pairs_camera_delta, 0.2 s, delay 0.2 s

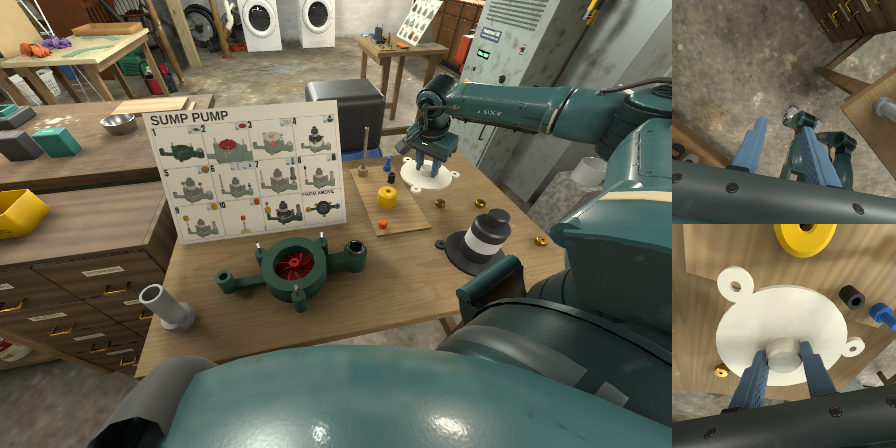R 245 -148 664, 22 50 84, -68 -54 50, 35. L -495 162 151, 0 69 73, 67 -54 51, 36. Base. Head -31 47. Camera 486, 0 -68 -73

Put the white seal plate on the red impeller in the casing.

R: position x=-65 y=+48 z=-60 rotation rx=-0.3 ry=-7.0 rz=-7.5 grip=-34 | L: position x=+0 y=+0 z=+0 | base forward=+0 left=+0 turn_left=+0.0
